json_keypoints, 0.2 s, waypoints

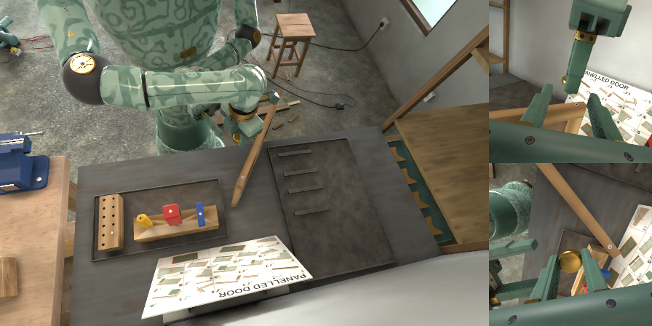R 484 -60 344, 1 1 -100, 100 4 1, 30. L 435 -61 337, 100 3 -1, 3 -100 0, 49. Base. Camera 743 -330 961, -27 34 -90, 62 78 11
{"right": {"points": [483.3, -61.0, 464.0, 459.2, -61.2, 343.9, 508.9, -59.2, 344.2]}, "left": {"points": [314.6, -64.2, 337.5, 435.5, -95.2, 336.7, 433.6, -26.5, 336.4]}, "base": [0.0, 0.0, 0.000]}

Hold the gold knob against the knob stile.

{"right": {"points": [483.3, -61.0, 464.0, 474.0, -60.6, 344.0, 494.0, -59.8, 344.1]}, "left": {"points": [315.5, -64.7, 337.4, 436.5, -95.7, 336.5, 434.5, -27.0, 336.3]}, "base": [0.0, -0.1, 0.000]}
